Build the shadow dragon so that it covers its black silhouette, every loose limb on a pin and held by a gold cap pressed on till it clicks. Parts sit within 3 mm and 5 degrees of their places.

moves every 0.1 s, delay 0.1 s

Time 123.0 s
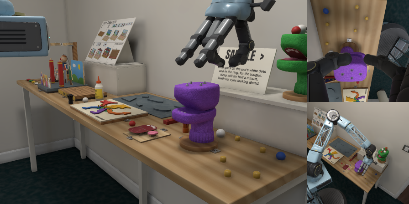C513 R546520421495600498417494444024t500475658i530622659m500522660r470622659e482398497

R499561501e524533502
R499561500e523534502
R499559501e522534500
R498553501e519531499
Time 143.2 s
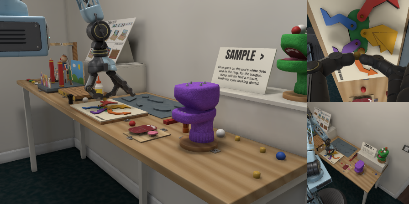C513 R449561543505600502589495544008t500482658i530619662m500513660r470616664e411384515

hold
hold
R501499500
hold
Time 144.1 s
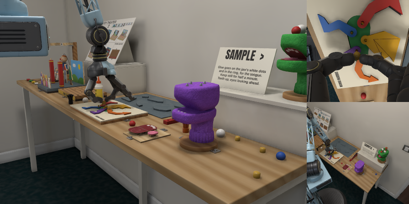C513 R448564545505600503589494545008t500482658i530619662m500513660r470616664e413387517

R499503500
R499506500
R500508500
R500507500
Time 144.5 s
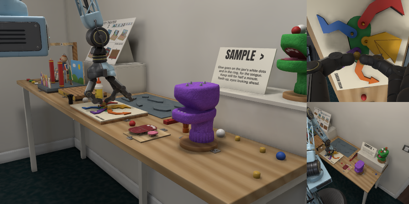C513 R448567545505600503589494545008t500482658i530619662m500513660r470616664e414388518

R500506500
R500505500
hold
hold
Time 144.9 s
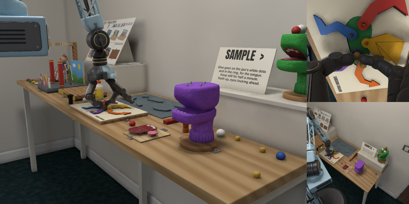C513 R448569545505600503589494545008t500482658i530619662m500513660r470616664e416390519

hold
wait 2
R500500499
hold
R500500499
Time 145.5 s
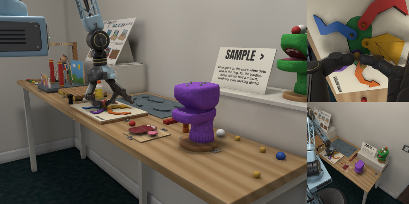C513 R448569545505600503589494545008t500482658i530619662m500513660r470616664e416390519

hold
hold
hold
R500499500m500499500
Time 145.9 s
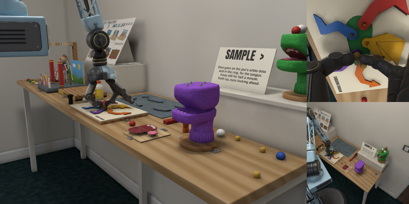C513 R448569545505600503589494545008t500482658i530619662m500513660r470616664e416390519

Rt500499500m500501500
hold
Rt500498500m500502500
Rt500496500i500502498m500505500r500504497
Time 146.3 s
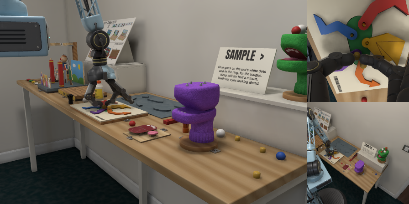C513 R448569545505600503589494545010t500481658i530619662m500514660r470616664e416390519

Rt500495500i500504497m500507500r500506495
Ri500504496r500507494
Rt500498500i500505496m500504500
Rr500504497
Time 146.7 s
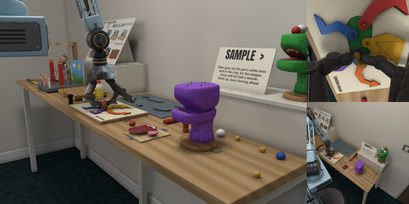C513 R448569545505600503589494545020t500477658i530622660m500520660r470622659e416390519

Ri500502498
hold
hold
R500492499
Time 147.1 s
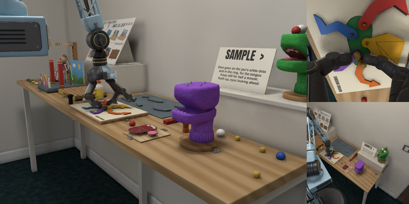C513 R448569545505600503589494545022t500476658i530624657m500521660r470625657e416390519

R502484497
R508477489
R515474480500501500500
R525472470500502500500
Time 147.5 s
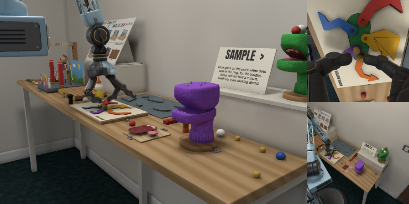C513 R450561542505600503589494544022t500476658i530624657m500521660r470625657e416382513

R530472461499502500500
R533473457499502501500
R534475456500502501500e526475470
R535477455500502500500e524478470
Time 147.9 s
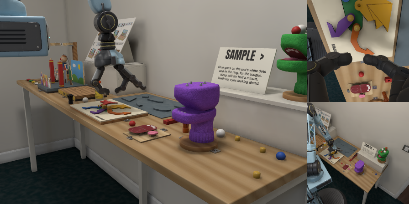C513 R463549525505600503591494542022t500476658i530624657m500521660r470625657e428370500

R535478455499503500500e523480470
R536479455499503500500e521482470
R536480454499502500500e519483471
R535480454499502500500
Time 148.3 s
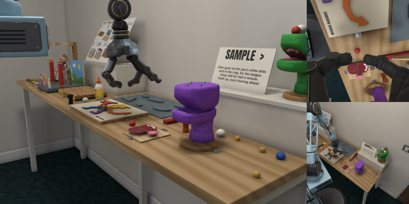C513 R476541508505600503592494539022t500476658i530624657m500521660r470625657e437363490

R535480455499503500500
R536481455
R536482454499502500500
R536483454499503500500
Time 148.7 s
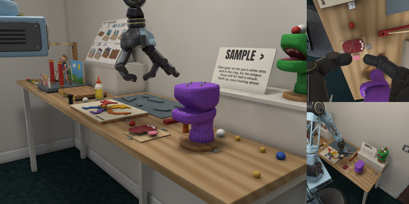C513 R493531486505600503593495536022t500476658i530624657m500521660r470625657e446355472

R536483454499503499500e510493478
R536483454500502499500e510494479
R536483454500502500500e512496480
R537485454499503500500e514497482
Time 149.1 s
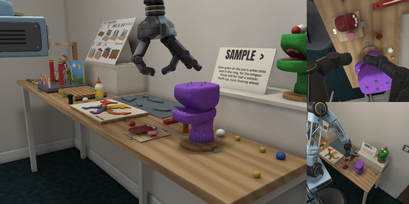C513 R507525468505600503594494533022t500476658i530624657m500521660r470625657e450353464

R537486454499503500500e515499483
R536487454499503500500
R537488453
R537490453499502499500
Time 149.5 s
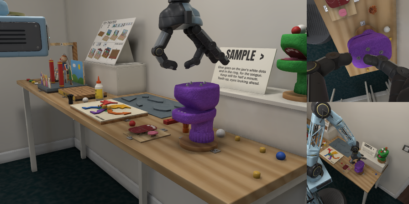C513 R523518448504600502596495529022t500476658i530624657m500521660r470625657e457352456

R537492452500503499500
R537495452500503500500e526510487
R538498452499503500500e530513489
R538505454e534516487
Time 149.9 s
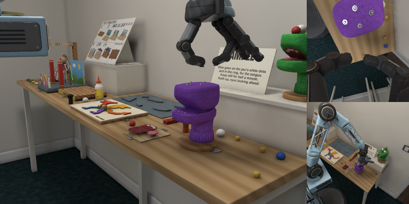C513 R541514425505600502597495525022t500476658i530624657m500521660r470625657e471356447

R536513455500502499500e538520485
R532526459500503499500
R527538465
R520549475500501499500
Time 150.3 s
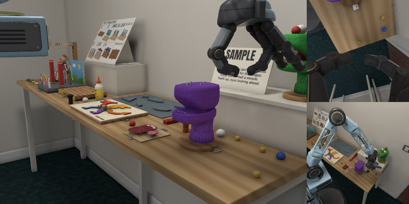C513 R555522406504600501598495521022t500476658i530624657m500521660r470625657e489367441

R513555483500501499500
R507559491
R503559497e534536485
R500554500
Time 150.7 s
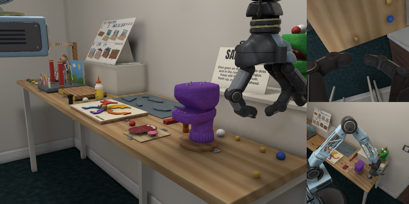C513 R561546399504600501598496521022t500476658i530624657m500521660r470625657e506383433

R500547501
R500536501
R499526501
R499513501
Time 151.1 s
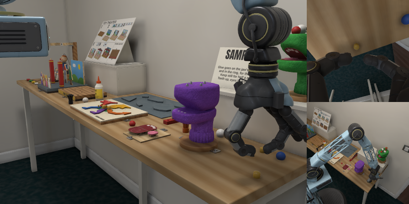C513 R561564399504600501598495521022t500476658i530624657m500521660r470625657e513392429

hold
hold
hold
hold
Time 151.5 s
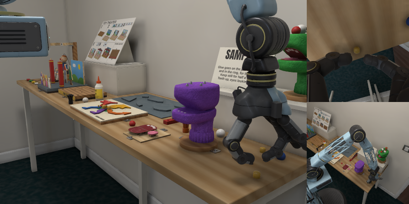C513 R561567399505600501598495521022t500476658i530624657m500521660r470625657e515394427

R500505499
R500510499
R500514499
R500513500
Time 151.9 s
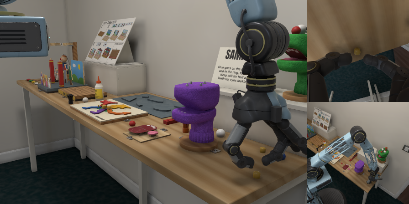C513 R561571399505600501598495521022t500476658i530624657m500521660r470625657e517397425

R500511500
R500508500t500502500m500498500
R500504500t500506500m500495500
R500501500
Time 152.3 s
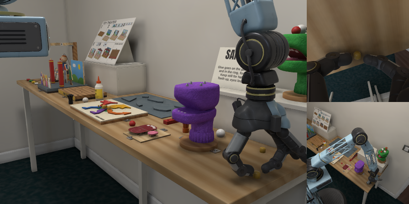C513 R561574399505600501598495521019t500478658i530624657m500520660r470625657e518400424

Rm500495500
Rt500504500m500495500
Rm500495500
Rt500504500m500495500
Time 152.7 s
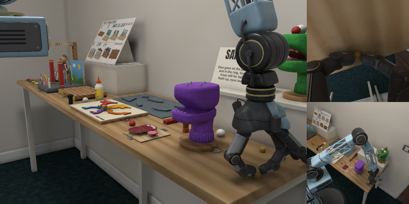C513 R561575399505600501598495521008t500483659i530624657m500514661r470625657e518400424

Rt500500499m500499499
Ri500497503m500498498r500498502
R500501500t500500498i500495505r500497503
Ri500494505r500496503
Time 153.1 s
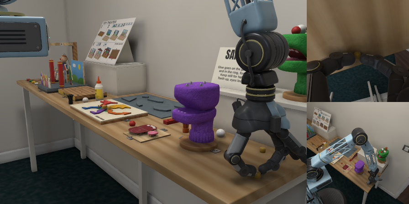C513 R561575399505600501598495521008t500482658i530624658m500514660r470624658e518400424

R500499500r500497503
R500492500
R500483500i500497502r500496503e493489510
R499472500r500497502
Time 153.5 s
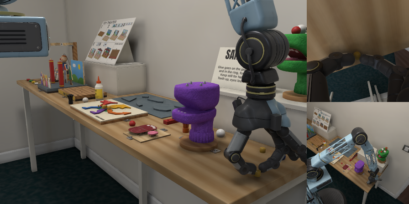C513 R561571399505600501598495521009t500482658i530618663m500513660r470620661e517397425

R499463501
R500451500r500498501
R499443501
R498439503e466463523
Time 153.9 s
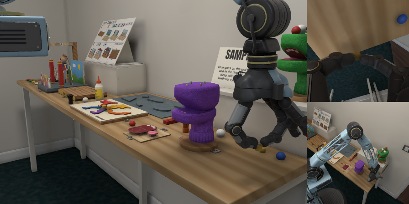C513 R561554399506600501598494521009t500482658i530616664m500513660r470616663e510387430

R496439506
R493441511
R489443515
R482449524499499501500
